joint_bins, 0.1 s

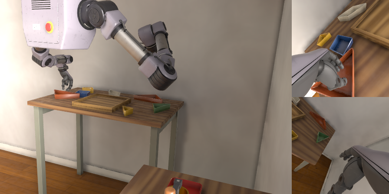R joints 12 46 137 -147 107 -159, 391 -297 302, -4 -24 -97, 100 2 -5, 96, tips 15 -12 123, 26 105 124, 5 106 125, -16 106 122, -40 102 103. L joints 29 35 55 36 -72 -20, 502 575 74, -33 -1 -94, -94 0 33, 27, tips 15 -26 124, 22 -67 125, 5 -68 125, -11 -40 66, -27 -38 59. Torso joints 595. Base. Camera -766 -962 489, 82 52 -23, 55 -83 5

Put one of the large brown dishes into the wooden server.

128 128 128 128 128 128 255 128 128 128 128 128 128 128 128 128 128 128 128 128 128 128 129 130 125 129 129 129 72 128 128 128 128 128 128 128 128 128 128 128 128 128 128 128 128 128 128 128
